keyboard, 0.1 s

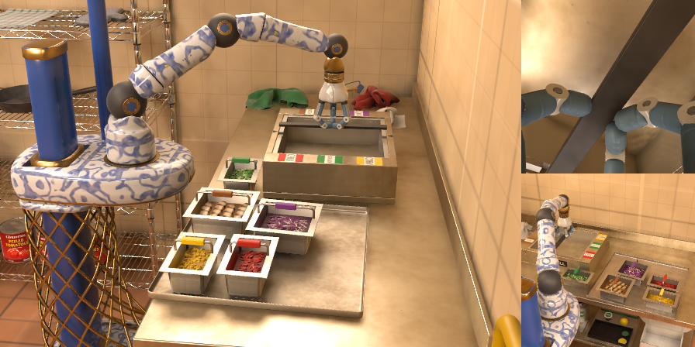R 214 678 1917, 0 100 1, -13 1 -99, 17, tips 0 -23 132, 7 12 128, -7 12 128. Base. Camera 814, 0 40 92, 100 1 0

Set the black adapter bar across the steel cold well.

> f5 w1 x14
